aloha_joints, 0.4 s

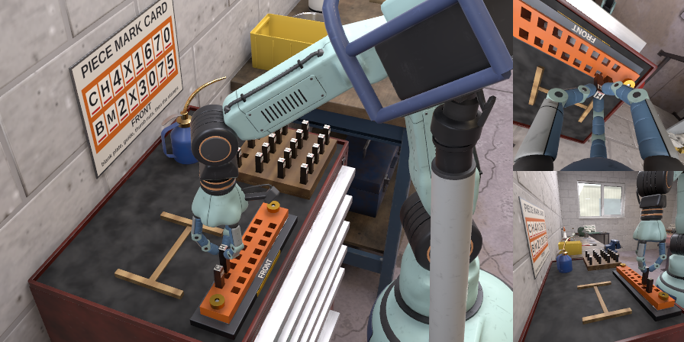R joints -28 -2 115 -4 60 -61, 324 168 125, 0 0 -100, -1 100 0, 12, tips 0 -13 145, 13 7 146, -13 7 146. Torso joints 266. Base. Camera -55 838 933, 32 -70 -64, -92 -40 -2
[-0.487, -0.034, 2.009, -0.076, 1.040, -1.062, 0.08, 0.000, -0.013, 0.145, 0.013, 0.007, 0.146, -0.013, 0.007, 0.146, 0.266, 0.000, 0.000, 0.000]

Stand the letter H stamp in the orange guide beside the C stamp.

[-0.471, -0.052, 2.057, -0.057, 0.974, -1.113, 0.00, 0.000, -0.011, 0.144, 0.003, 0.004, 0.142, -0.003, 0.005, 0.141, 0.266, 0.000, 0.000, 0.000]
